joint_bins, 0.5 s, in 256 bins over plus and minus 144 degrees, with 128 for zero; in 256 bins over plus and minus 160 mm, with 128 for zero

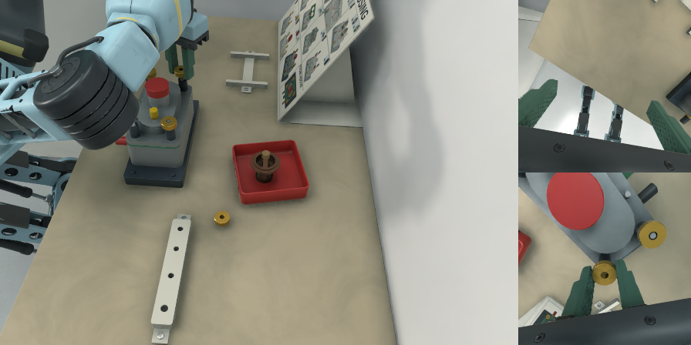R joints -19 135 79 109 118 -97 -157, 461 -210 136, 1 -1 -100, -65 76 -1, 27. L joints 155 20 -79 85 -62 112 -107, 471 81 234, 0 0 -100, 0 -100 0, 110. Torso joints 273. Base. Camera 337 -944 661, 26 61 -75, 94 -33 5

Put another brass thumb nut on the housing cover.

129 128 126 128 128 129 135 0 128 128 128 128 128 128 128 255 128 128 128 128
